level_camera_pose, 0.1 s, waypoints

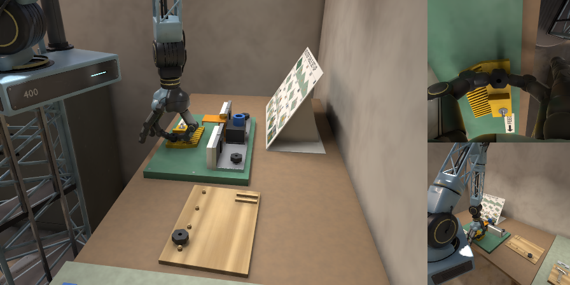R -133 471 1001, 0 100 0, -95 0 31, 27, tips 0 -26 157, 30 99 175, 0 24 159, -30 95 176. Base. Camera 518, 0 44 90, 100 1 0
R467618500500600500405500531027t500500500i500500500m500500500r500500500 B500500500

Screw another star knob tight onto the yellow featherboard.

R467617500500600500410500543012t500515493i500498501m500475486
